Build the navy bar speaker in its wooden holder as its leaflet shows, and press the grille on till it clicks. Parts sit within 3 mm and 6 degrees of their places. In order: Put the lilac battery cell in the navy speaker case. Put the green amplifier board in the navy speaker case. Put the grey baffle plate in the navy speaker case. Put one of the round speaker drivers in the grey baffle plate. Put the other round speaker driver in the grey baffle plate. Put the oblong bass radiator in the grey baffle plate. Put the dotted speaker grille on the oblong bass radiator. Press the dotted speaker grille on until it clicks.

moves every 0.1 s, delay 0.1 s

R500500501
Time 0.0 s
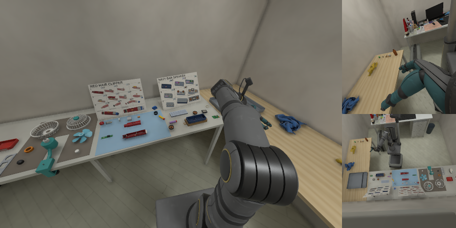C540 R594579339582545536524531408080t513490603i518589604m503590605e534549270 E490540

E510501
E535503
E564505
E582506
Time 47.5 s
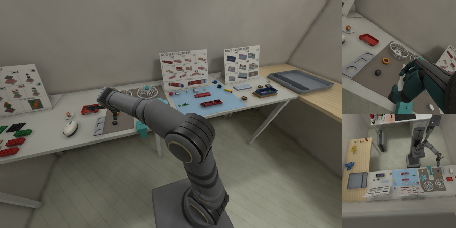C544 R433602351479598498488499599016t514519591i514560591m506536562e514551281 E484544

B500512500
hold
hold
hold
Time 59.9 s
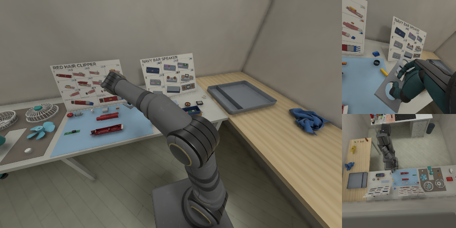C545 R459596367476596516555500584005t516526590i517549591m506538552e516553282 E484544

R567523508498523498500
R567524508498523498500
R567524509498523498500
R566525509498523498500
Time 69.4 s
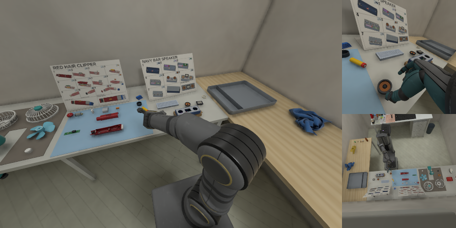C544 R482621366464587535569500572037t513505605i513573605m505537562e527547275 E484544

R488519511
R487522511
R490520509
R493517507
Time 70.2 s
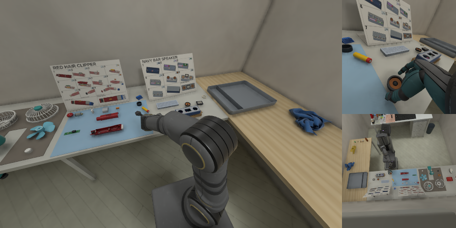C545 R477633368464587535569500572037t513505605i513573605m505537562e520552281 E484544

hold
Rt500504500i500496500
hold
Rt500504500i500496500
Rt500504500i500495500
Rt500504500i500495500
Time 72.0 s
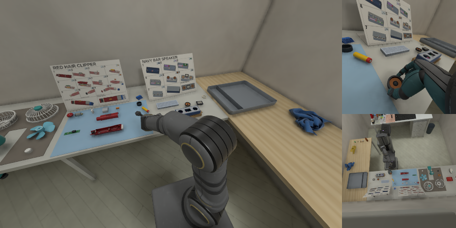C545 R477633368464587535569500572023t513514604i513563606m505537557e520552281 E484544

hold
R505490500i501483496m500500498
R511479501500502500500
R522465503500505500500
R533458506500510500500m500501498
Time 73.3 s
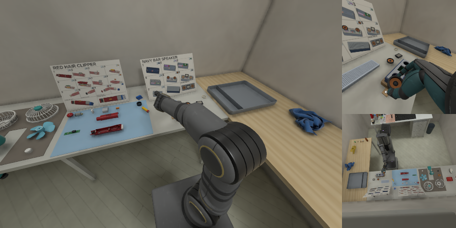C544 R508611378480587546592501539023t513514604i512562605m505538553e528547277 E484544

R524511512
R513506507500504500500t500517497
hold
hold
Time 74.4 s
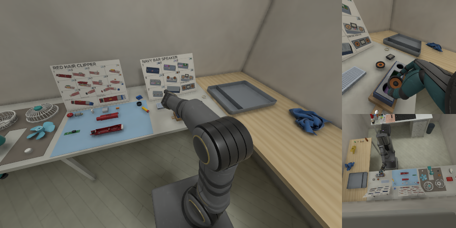C544 R518614383486587548596500527023t513514604i512562605m505538553e526548282 E484544

R497510512499500500500
R497512510
R499512506
R500512503
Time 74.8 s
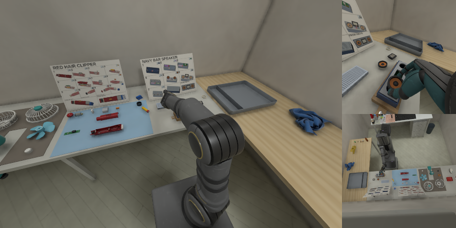C544 R517617386486587547596500527023t513514604i512562605m505538553e523549285 E484544

R500511501
R500510501
R500507501
hold
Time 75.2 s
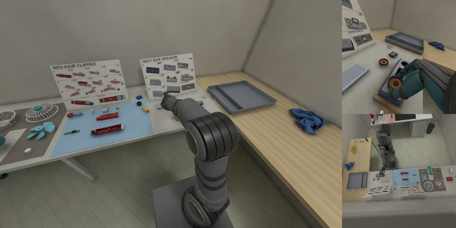C544 R517620386486587547596500527023t513514604i512562605m505538553e522549286 E484544

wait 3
Rt500508499i501491499
Rt500501500i500499500
Rt500499500i500501500
Rt500499500i500502500
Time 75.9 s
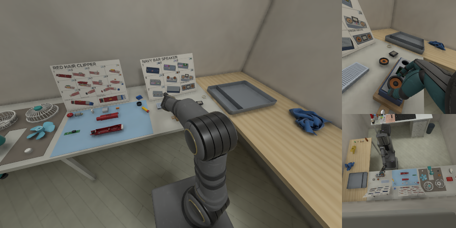C544 R517621386486587547596500527025t512513605i512564606m505538553e522550287 E484544

R501500500t500498500i500502500
Rt500497500i500502500
Rt500493500i500507500m500499504
Rt500495500m500500505
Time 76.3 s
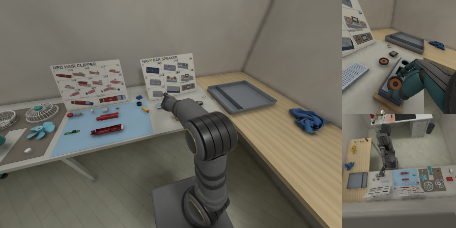C544 R517621386486587547596500527030t512509605i512567606m505537553e522550287 E484544

Ri501505500m500500505
Rt501500500m500500505
R500495499m500500504
R501487498m500499504
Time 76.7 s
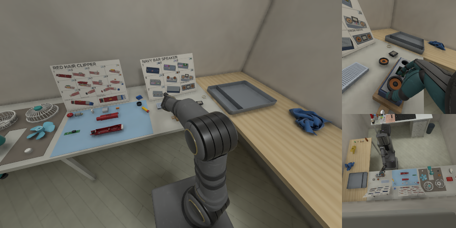C544 R517621386486587547596500527035t513507605i513572606m505537560e522549287 E484544

R502479495
R503475491
R503477490
R503485492
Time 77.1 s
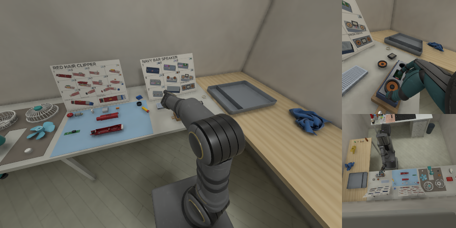C544 R518616384486587547596500527034t513507605i513572606m505536562e524549284 E484544

hold
R501497499
hold
hold
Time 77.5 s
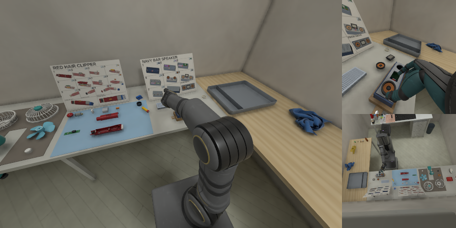C544 R518613383486587547596500527034t513507605i513572606m505536562e526548282 E484544

hold
R505495507500502500500t500498500i500502500
R511491515500504500500
R520494529500509500500
R526503541501514500500
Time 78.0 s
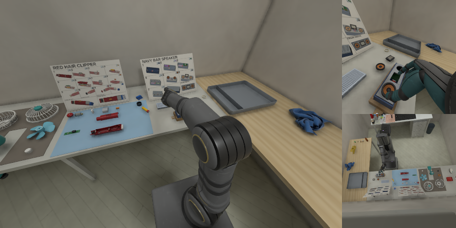C544 R520611385487587547597500525036t513506605i513574606m505536562e524548284 E484544

R528515549501516499500
R528523551501516499500
R523527544501513500500
R517526535501509500500
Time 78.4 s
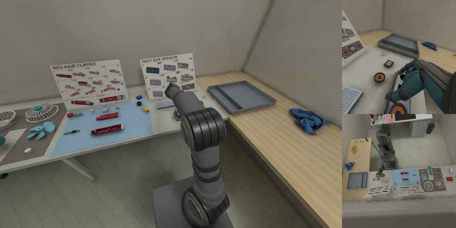C544 R529615400496587549600500509037t513505605i513574606m505536562e518555300 E484544

R510518522
hold
hold
R501501501
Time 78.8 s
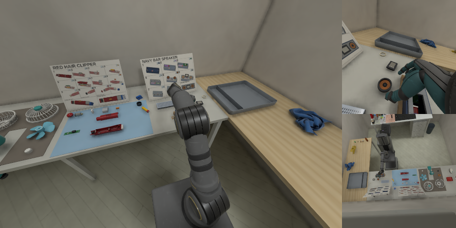C544 R532621406499587550600500503037t513505605i513574606m505536562e516559305 E484544

hold
hold
hold
hold
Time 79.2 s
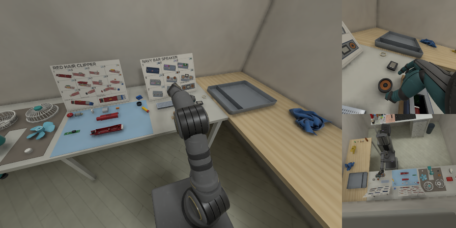C544 R532621407499587550600500503037t513505605i513574606m505536562e516559305 E484544

R501505506
R501511512
R501518517
R501521518500501501500
R501521514
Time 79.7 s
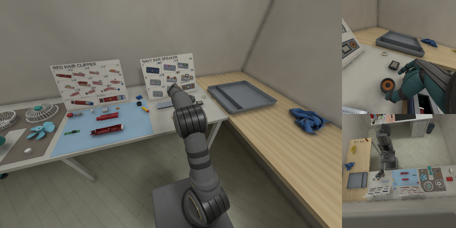C544 R532624409499587550600500503037t513505605i513574606m505536562e515562308 E484544

R500517510
R500511506
hold
hold
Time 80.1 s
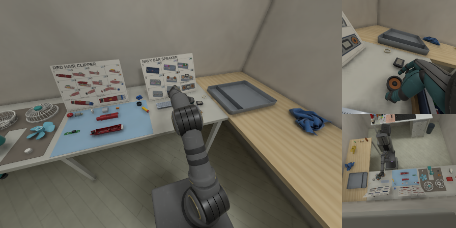C544 R532630413499587550600500502037t513505605i513574606m505536562e514566313 E484544

hold
R501500500
hold
Rt500502500i500499500
Rt500504500i500496500
hold
Rt500504500
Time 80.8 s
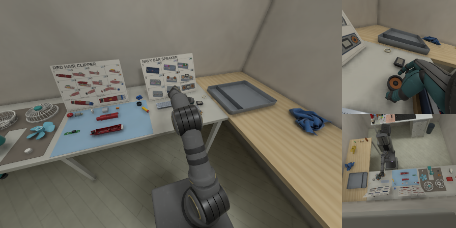C544 R532630413499587550600500502033t513508605i513571606m505536562e514566313 E484544

Rt500503500i500496500
Rt500504500i500496500
Rt500504500i500496500
Rt500504500i500495500
Rt500504500i500495500
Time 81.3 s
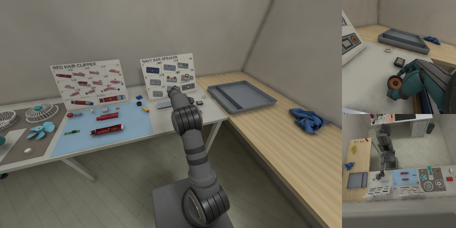C544 R532630413499587550600500502027t513512605i513567606m505536562e514566313 E484544

Rt499500500i500497500
Rt500505499i501494499m500500499
Rt500512498i501488498m500500498
Rt501517496i501484496m500500497
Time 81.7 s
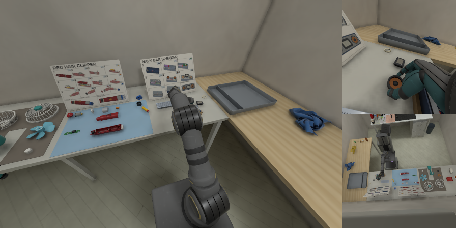C544 R532630413499587550600500502023t513514604i513563605m505536561e514566313 E484544

Rt501517497
Rt502518496i502483496m500500497
hold
Rm500500497
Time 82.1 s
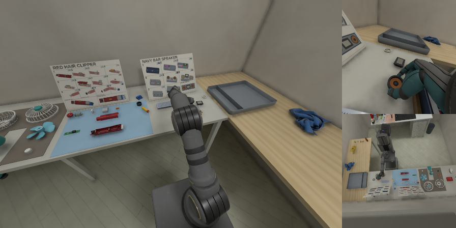C544 R532630413499587550600500502022t513515604i513563605m505536558e514566313 E484544

Rt501517497
hold
R500498500m500500498
R501491497
R502481494
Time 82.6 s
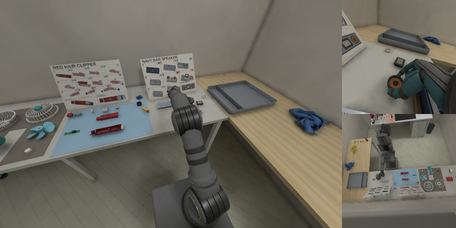C544 R532630413499587550600500502022t513515604i513563605m505536555e514566313 E484544

R505469486m500501498
R507460479
R512456469
R516458460
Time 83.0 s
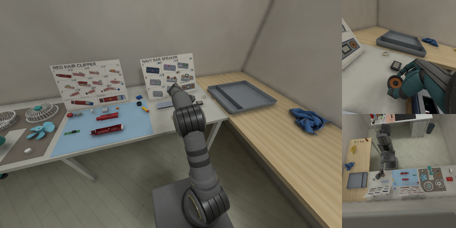C544 R533622410499587550600500502023t513515604i513563605m505537554e516562308 E484544

R520469453
R521483451
R519499459
R515510470
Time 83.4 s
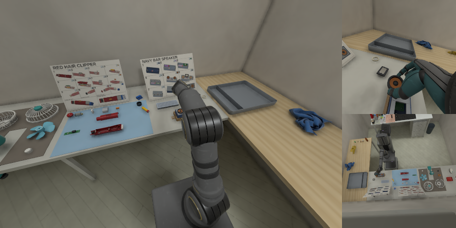C544 R539611395498586550600500502023t513515604i513563605m505537553e522551292 E484544

R509511483
R504508492
hold
R501501499
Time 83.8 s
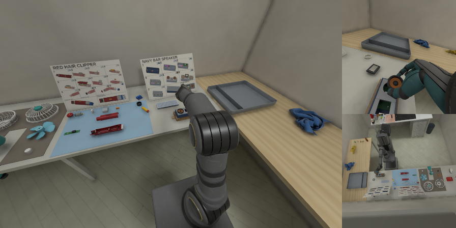C544 R542614389498586550600500502023t513515604i513563605m505537553e524550289 E484544

hold
hold
hold
R501502507
R501505512499501500500
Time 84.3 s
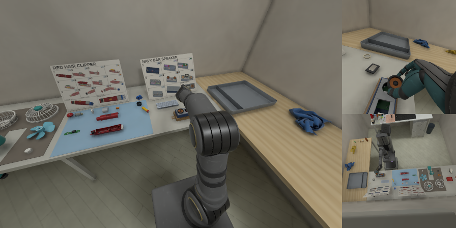C544 R542614389499587550600500502023t513515604i513563605m505537553e524550289 E484544

R501509514
R500512511
R500513507499500500500
R501512503
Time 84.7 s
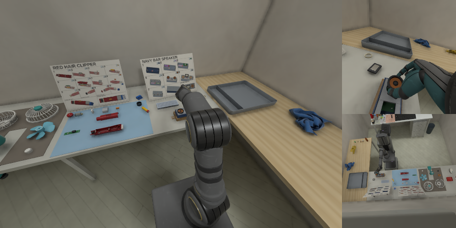C544 R542617393499587549600500501023t513515604i513563605m505537553e522551293 E484544

R501511501
R501510500
R500507500
hold
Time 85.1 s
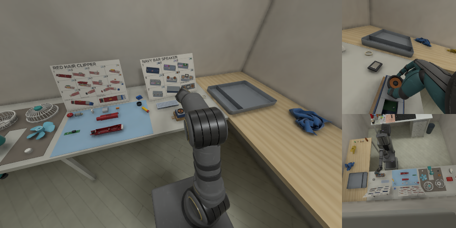C544 R542621393499587549600500502023t513515604i513563605m505537553e521552295 E484544

hold
R501501500
hold
hold
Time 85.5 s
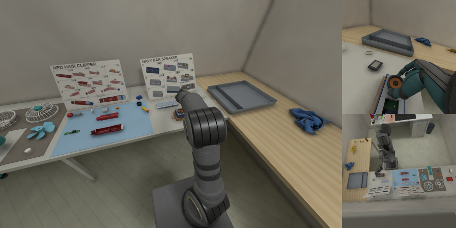C544 R542621393499587549600500502023t513515604i513563605m505537553e521552295 E484544

Rt500513498i501487498
Rt500505500i500496500
Rt500499500i500501500
Rt500499500i500501500
Rt500499500i500502500
Rt500498500i500502500
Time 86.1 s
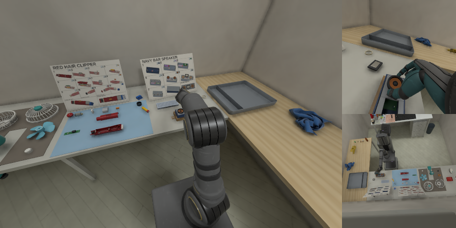C544 R542621393499587549600500502026t513512605i513564605m505537553e521552295 E484544

Rt500495500i500506500m500500501
Rt500494500i500506500m500499505
Rt500496500m500499506
Rm500499506
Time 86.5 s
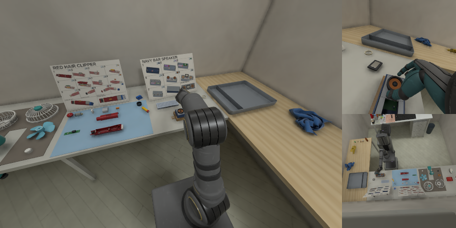C544 R542621393499587549600500502032t513508605i513569606m505537555e521552295 E484544

R500498500m500500505
R500492499
R500483497
R500477493
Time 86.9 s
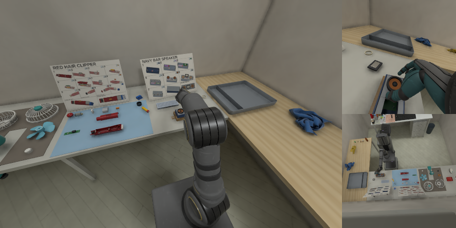C544 R542621393499587549600500502034t513506605i513571605m505536561e521552295 E484544

R501474489
R501480491
R501488494
hold
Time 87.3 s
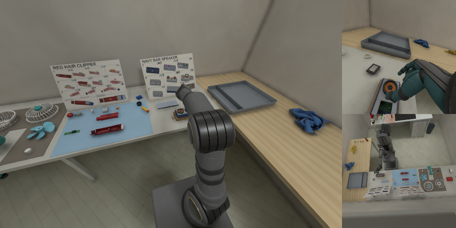C544 R543613390499587549600500502035t513506605i513571605m505536562e524550290 E484544

hold
R500500500
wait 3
R503496504499497500500t500501500i500499500
R506493507499492500500t500507500i501493500m500500499
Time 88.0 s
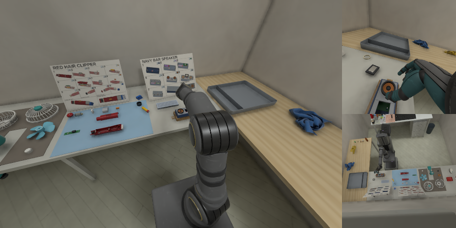C544 R542613390499587549600500502035t513506605i513571605m505536562e524550289 E484544

R509491511498486500500t500502500i500498500m500500501
R510493513498481500500t500508499i500492499m500500499
R511495515497477499500t500498500i500504500m500500501
R512497516497475499500i500504500
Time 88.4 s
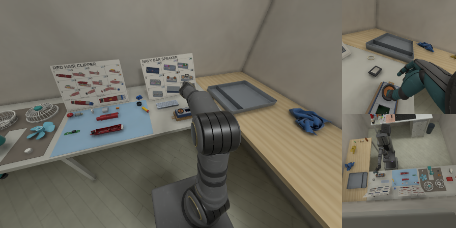C544 R545611393492589546599500516026t513512604i513565605m505536562e526550289 E484544

R512499517497474498500
R511500517497474498500
R511501517497474498500
R511502516497474498500
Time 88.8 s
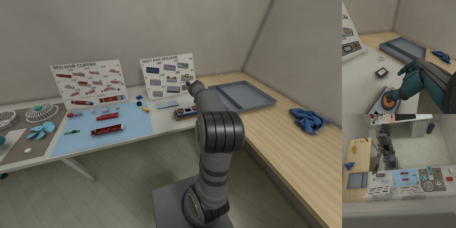C544 R548611398482590539591500542032t513509605i513570605m505536563e528550291 E484544

R511503517497473498500
R511504517497473497500
R511503517498473497500
R510504517498473497500
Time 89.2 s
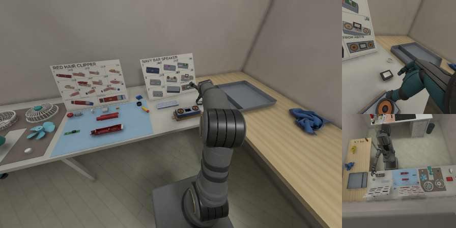C544 R550611402475592530577501563032t513508605i513570605m505536563e531551294 E484544

R510505516498473497500
R510505517498473497500
R509506517499473497500
R509506517499473497500
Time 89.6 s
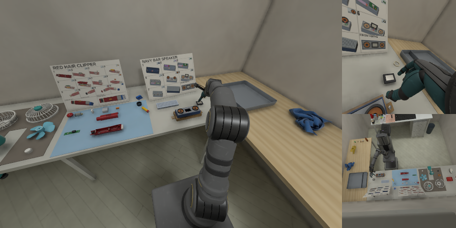C544 R553613406471594520557500582032t513508605i513570605m505536563e537554299 E484544

R509507517499473497500
R509508517499473496500
R509509517500473496500
R509510517500473496500
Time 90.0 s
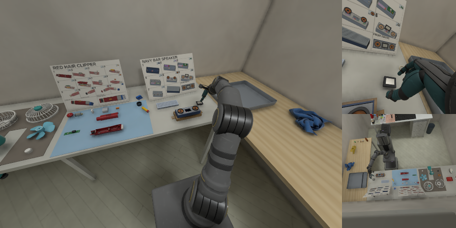C544 R556616412470595508527500596032t513508605i513570605m505536563e547561308 E484544

R509511518500474496500
R509512518500475497500
R508515516500479497500
R507515514500484498500
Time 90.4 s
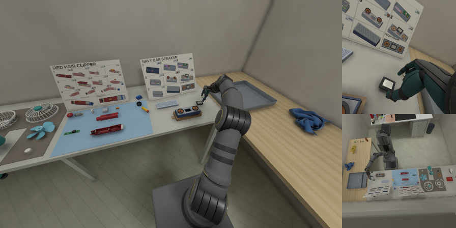C544 R558619417472596501503500600032t513508605i513570605m505536563e552569315 E484544

R504512510500490499500
hold
hold
hold
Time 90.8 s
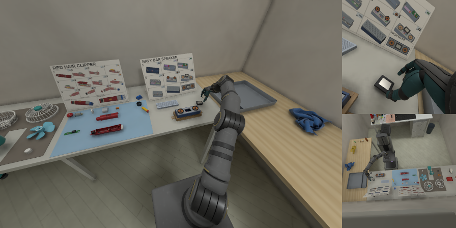C544 R560623420474596497488500599032t513508605i513570605m505536563e555579321 E484544

hold
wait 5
R499500499
hold
hold
